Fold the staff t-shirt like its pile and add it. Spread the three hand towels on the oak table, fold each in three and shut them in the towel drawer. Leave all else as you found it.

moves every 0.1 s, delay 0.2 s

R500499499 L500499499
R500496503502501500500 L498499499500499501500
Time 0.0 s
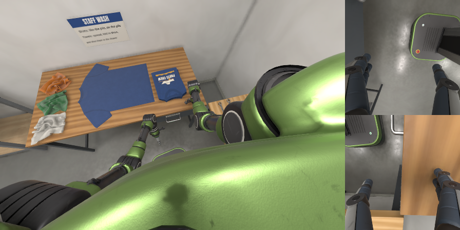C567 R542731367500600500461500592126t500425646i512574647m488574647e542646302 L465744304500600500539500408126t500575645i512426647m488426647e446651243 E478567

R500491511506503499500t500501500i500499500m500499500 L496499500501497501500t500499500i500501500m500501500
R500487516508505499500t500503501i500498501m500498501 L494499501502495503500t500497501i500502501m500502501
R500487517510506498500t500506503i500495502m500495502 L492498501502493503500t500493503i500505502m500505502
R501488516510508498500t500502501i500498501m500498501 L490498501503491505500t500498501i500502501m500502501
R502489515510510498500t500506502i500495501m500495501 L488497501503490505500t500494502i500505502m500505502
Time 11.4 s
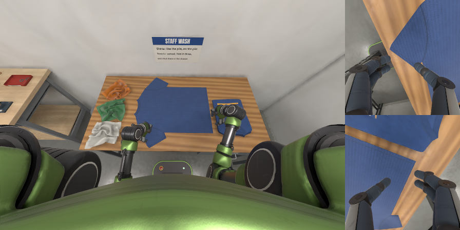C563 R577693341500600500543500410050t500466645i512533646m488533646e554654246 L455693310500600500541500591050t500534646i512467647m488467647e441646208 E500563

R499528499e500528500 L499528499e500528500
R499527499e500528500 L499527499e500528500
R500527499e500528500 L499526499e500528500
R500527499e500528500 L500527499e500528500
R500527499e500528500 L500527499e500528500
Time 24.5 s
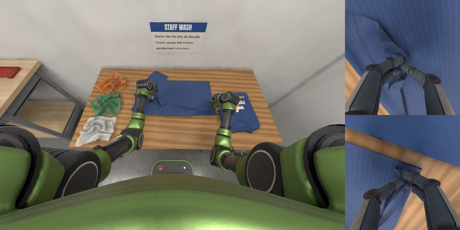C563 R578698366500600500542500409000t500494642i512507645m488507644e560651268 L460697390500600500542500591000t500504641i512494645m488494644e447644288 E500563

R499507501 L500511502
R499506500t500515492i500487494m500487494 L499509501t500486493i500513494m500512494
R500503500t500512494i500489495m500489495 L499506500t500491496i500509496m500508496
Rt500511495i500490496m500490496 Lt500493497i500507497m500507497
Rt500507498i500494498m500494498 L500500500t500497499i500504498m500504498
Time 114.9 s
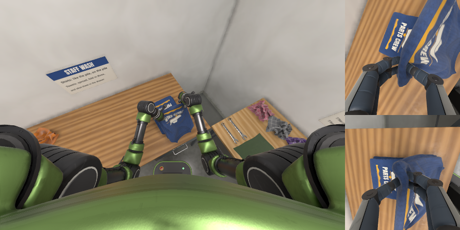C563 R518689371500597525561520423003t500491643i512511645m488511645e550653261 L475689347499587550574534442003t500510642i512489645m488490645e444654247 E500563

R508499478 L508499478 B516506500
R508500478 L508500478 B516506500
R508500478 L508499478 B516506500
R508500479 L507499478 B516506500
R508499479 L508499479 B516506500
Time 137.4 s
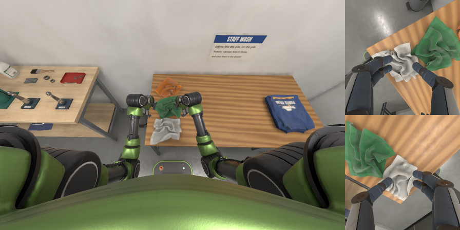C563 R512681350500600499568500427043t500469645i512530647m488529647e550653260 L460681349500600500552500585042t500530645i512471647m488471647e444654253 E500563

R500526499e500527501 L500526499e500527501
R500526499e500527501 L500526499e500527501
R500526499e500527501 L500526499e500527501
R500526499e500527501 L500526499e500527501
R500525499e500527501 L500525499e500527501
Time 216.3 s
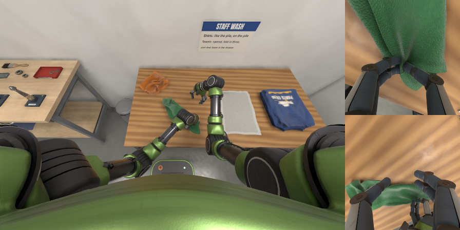C563 R544679375500600500583500444050t500466646i512533647m488533646e555647282 L530705331498600499589503545001t500508641i512489644m488490644e457652260 E500563

hold
Li500514494m500514494
Lt500485492i500515494
hold
hold
Lt500484492
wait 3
R504499496500501500500 L499499500
R508499492500503500500 L498497501
R514500488500504500500 L497494502
R517500484500506500500t500501500i500499500 L497491503
R520500481500507500500 L496489504
R522500478500508500500 L496488505501500499500
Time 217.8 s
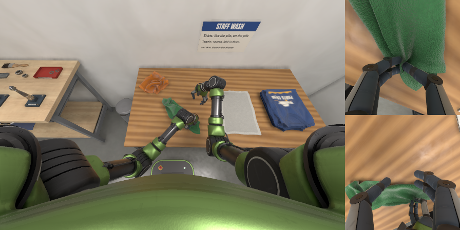C563 R546679373500600500581500442050t500466646i512533647m488533646e556648280 L530704331497600499589503545000t500507642i512490645m488490644e457652260 E500563

R523501475500509500500m500499500 L495486506
R523501473500510499500t500501500m500500501 L495485508
R521502472500511499500m500499500 L494486510500500499500
R519502471500512500500 L494487510500500499500
R516503471499512500500i500499500 L494489511
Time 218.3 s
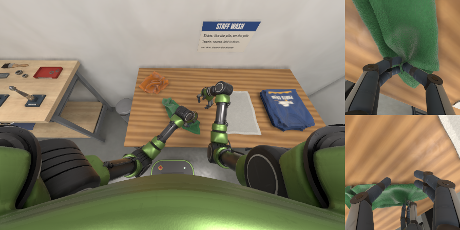C563 R554680366500600500575501434049t500467646i512532647m488532646e557651271 L528700333498600500589502545000t500507642i512490645m488490644e457652261 E500563

R514503471499512500500t500501500 L495490511
R510504472500512499500m500499500 L495491512
R508504473500512499500 L496491513
R505504473500511500500 L496491514
R502504474500511500500 L495492514
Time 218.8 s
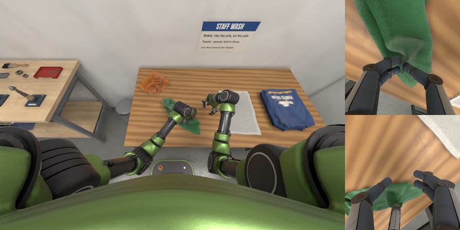C563 R562681353500600500562500421047t500468646i512531647m488532646e556653259 L526695339499600499589501545000t500507642i512490645m488490644e458651263 E500563

R499506474500510500500 L495493515
R495507475500510500500 L496493516501499499500m500515494
R490509475500509500500 L496494516
R485509475500509499500 L496494517
R481511476500509499500 L497494517500500500500i500515493
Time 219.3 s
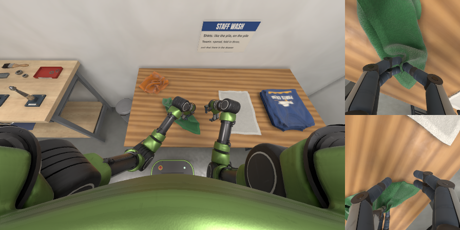C563 R564684343500600500548500413046t500468646i512531647m488531646e554654247 L525692345499600500589501545000t500508642i512490645m488491644e460650268 E500563

R478512477500508500500 L497495518
R476512479500508500500 L497496517
R475512481500507500500 L497497516
R477511483500506500500 L497498514
R479509485500506500500 L498498512
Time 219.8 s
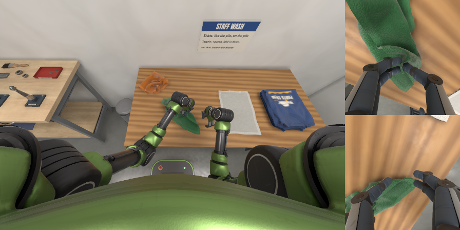C563 R556688333500600500537500407046t500468646i512531647m488531646e552653234 L523690353500600500589500545000t500508642i512490645m488491645e462648273 E500563

R482507488 L498498510
R485505491500503500500 L499499507
R490503494500502500500 L499499505
hold
hold
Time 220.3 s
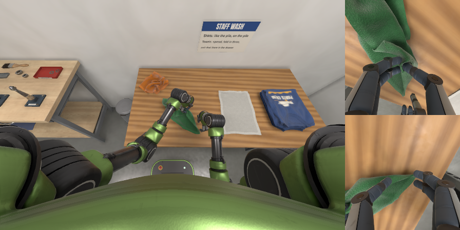C563 R548692328500600500530500405046t500468646i512531647m488531646e554652226 L523689358500600500589500545000t500508642i512490645m488491645e463646277 E500563

R499500499
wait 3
R499499499500498500500
R499499499500495500500
R498499499500491500500
R497500498500488500500
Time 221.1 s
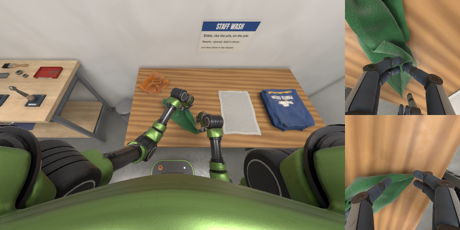C563 R547693327500600500529500404046t500468646i512531647m488531646e555651225 L523689359500600500589500545000t500508642i512490645m488491645e463646277 E500563

R497500498500484500500
R497500497500482500500
R497500497500480500500
R497501497500478501500
R497501497500478501500
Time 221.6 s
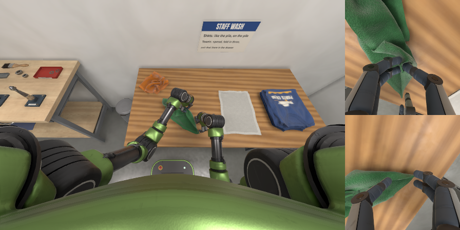C563 R546693327501600500546499411046t500468646i512531647m488531646e554652226 L523689359500600500589500545000t500508642i512490645m488491645e463646277 E500563

R497502497500477501500
R497502497500478500500
R497503497500477500500
R497503497500478500500
R498503497500477500500
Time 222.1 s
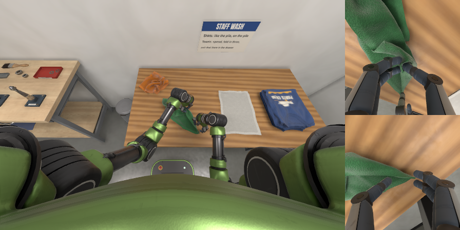C563 R545694326500600500571500430046t500468646i512531647m488531646e553652228 L523689359500600500589500545000t500508642i512490645m488491645e463646277 E500563

R498504497500478500500
R498505497500478500500
R498507497500478501500
R498509497501479503500
R499512497501482503500
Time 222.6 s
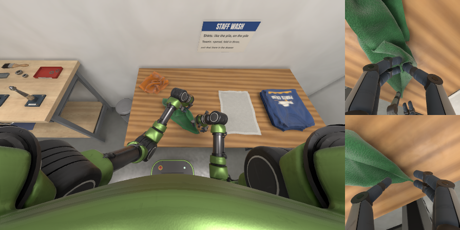C563 R544696325500600500590500456046t500468646i512531647m488531646e553653232 L523689359500600500589500545000t500508642i512490645m488491645e463646277 E500563

R499516498501486503500
R499519498
R499521499500496501500
R500516499
hold
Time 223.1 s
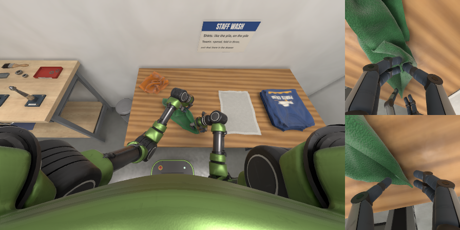C563 R544701324497600501598503478046t500468646i512531647m488531646e552653234 L523689359500600500589500545000t500508642i512490645m488491645e463646277 E500563

hold
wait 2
Ri500499500
R499501499t500502500i500497500m500498500
Rt500505499m500497500
Rt500511498i500492499m500493499
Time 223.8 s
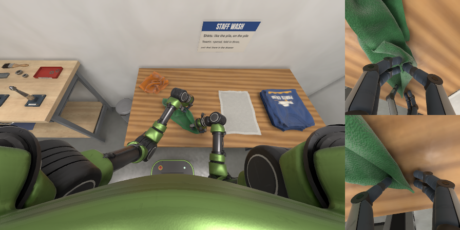C563 R544705324496600501598504481046t500468646i512531647m488531646e552653235 L523689359500600500589500545000t500508642i512490645m488491645e463646277 E500563

Rt500516496i500488498m500489498
Rt500510497i500491498m500492498
Rt500502500i500497500m500497500
Rm500499501
Rt500497502m500501501
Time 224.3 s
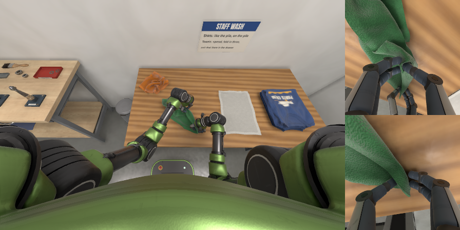C563 R544706324496600501598504480022t500482642i512520645m488521645e552653235 L523689359500600500589500545000t500508642i512490645m488491645e463646277 E500563

Rt500495502i500502501m500502501
Rt500495502
hold
Rt500503499i500497499m500497499
Rt500509497i500492498m500492498
Rt500513496i500489497m500489497
Rt500514495i500489497m500488497
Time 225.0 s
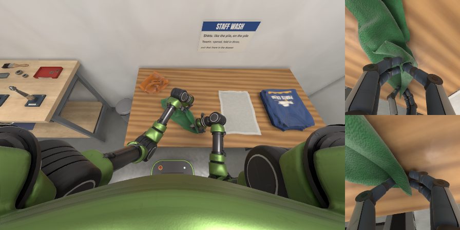C563 R544705324496600501598504480025t500479644i512521646m488521646e552653235 L523689359500600500589500545000t500508642i512490645m488491645e463646277 E500563

R500500499t500512496i500490497m500489497
Rt500507499i500494499
Rt500501501i500497500m500497500
Rt500500502i500499501m500499501
Rt500499502m500500501
Rt500500501m500499500
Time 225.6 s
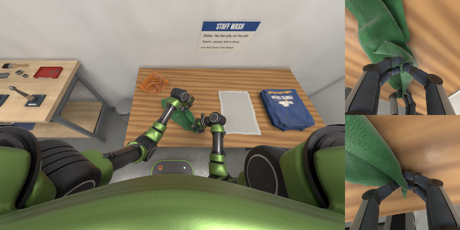C563 R544706324497600500598503480000t500493641i512510644m488509644e552653234 L523689359500600500589500545000t500508642i512490645m488491645e463646277 E500563

Ri500498500m500498500
Rt500502500i500497500m500497500
Rt500505498i500494498m500494498
Rt500508497i500491497m500491497
Rt500512494i500488495m500488495
Rt500514492i500487494m500487494
Rt500516491i500486493m500486493
Ri500485493
Rt500516491
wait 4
R499495500 L497496499
R499490502501500499500 L495492498501500500500
R499484504 L492487498
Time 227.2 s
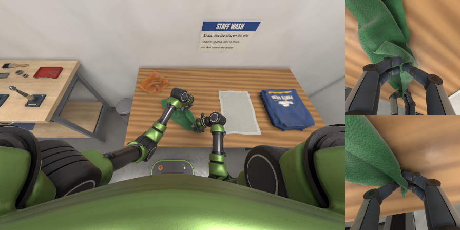C563 R544706324497600500598503480000t500494642i512507644m488507644e552653235 L523689359500600500589500545000t500508642i512490645m488491645e463646277 E500563

R499479505502501499500 L489483497502499500500
R499473506502501499500 L486479497
R499468508502502499500 L483476496503498500500
R498464510503502499500 L481472496
R498461511503502499500 L479470495503498500500
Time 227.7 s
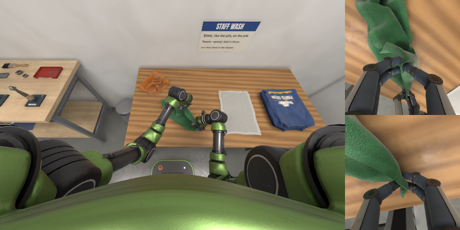C563 R544698326498600503598503480000t500494642i512507644m488507644e553653236 L519683358500600502589499546000t500508642i512490645m488491645e461647276 E500563

R497459511503501498500 L478468495503499500500
R497459512504502499500 L477469494504499500500
R496459512505502499500 L476469492504499500500
R494459512506502500500 L476469491505498500500
R492459512507502500500 L475470490506498500500
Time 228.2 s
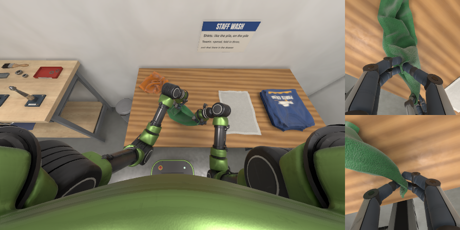C563 R543682331500600507597502477000t500494642i512507644m488507644e553654241 L510671356500600507588497547000t500508642i512490645m488491645e458648273 E500563

R490459512507502500500 L475471489506498500500
R489460512507503500500 L474471489506499500500
R487460513508503501500 L474471488506499500500
R487460513508503501500 L475471488506499500500t500483491
R486460512508502501500 L476471487507499500500
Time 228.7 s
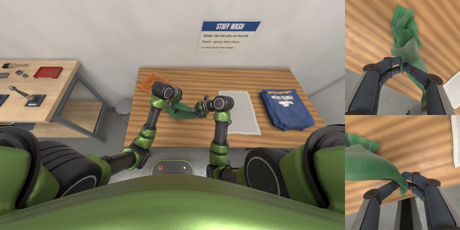C563 R540665337500599517596504474000t500494642i512507644m488507644e554654247 L500659352500599515587492549000t500508642i512490645m488491645e455650269 E500563

R486460511508502501500 L477471488507498500500
R486460510508503501500 L477470489507498500500
R487462509509504501500 L480470490507498500500
R488465508509504501500 L482472491507498500500
R489470507509504501500 L485475492506498500500
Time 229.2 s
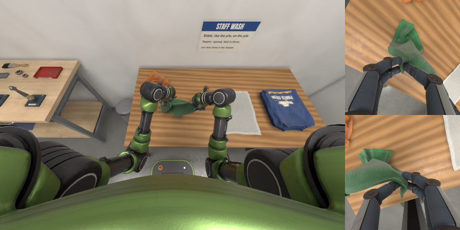C563 R534649342500596528595509471000t500494642i512507644m488507644e554653256 L490647348500597525586487550000t500508642i512490645m488491645e452651265 E500563

R491474505508504501500 L487478493505498500500
R492479504506503502500m500486494 L490482495505498500500
R494483503505502501500 L493486496
R496490501503501501500 L495491497
R499495500
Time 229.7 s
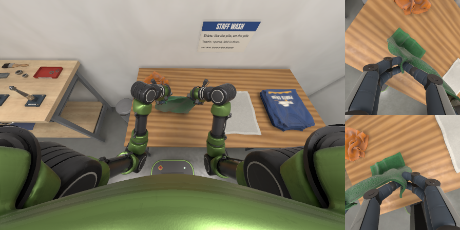C563 R530637346500592539594514468000t500494642i512507645m488507644e553653261 L485637346500594533584483551000t500508642i512490645m488491645e451652264 E500563

L499498499501500500500
hold
hold
hold
hold
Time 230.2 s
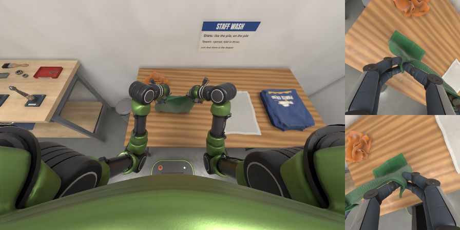C563 R529635346499592540593515467000t500494642i512507645m488507644e552653262 L484635345500594534584482551000t500508642i512490645m488491645e451652264 E500563

hold
hold
hold
Li500515493
hold
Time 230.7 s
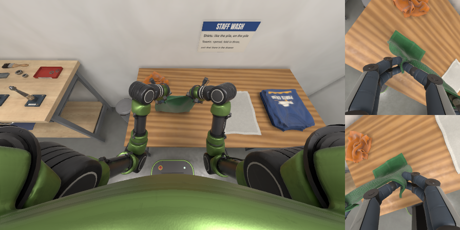C563 R529635346499592540593515467000t500494642i512507645m488507644e552653262 L484635345500594534584482551000t500508642i512490645m488491645e451652264 E500563

hold
hold
hold
hold
hold
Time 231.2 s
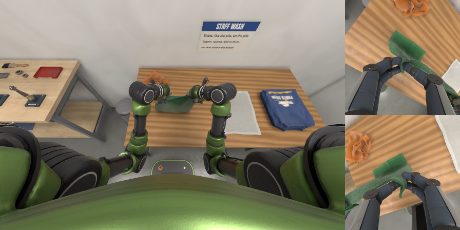C563 R529635346499592540593515467000t500494642i512507645m488507644e552653262 L484635345500594534584482551000t500508642i512490645m488491645e451652264 E500563

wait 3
R501497501501500500500 L499496501501500500500
R500493504502500500500 L499492504502500500500
R500488507504500500500 L499488507504501501500
R500484510505500499500 L499485510506501501500
R499480513506500499500 L499481513508502501500
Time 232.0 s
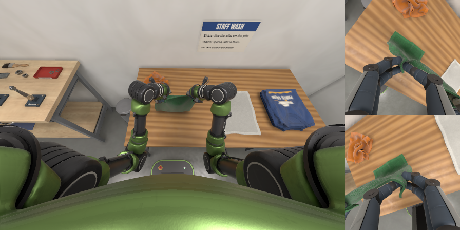C563 R529634347499591542593516468000t500494642i512507645m488507644e552652263 L484634346500593536584481550000t500508642i512490645m488491645e451652265 E500563

R499477516506499499500 L499477516509502501500
R498475520507499499500 L498474520510502501500
R497474523508499500500 L498473523511502501500
R496474525509499500500 L497474526512503502500
R496474527510499499500 L497474527513503502500
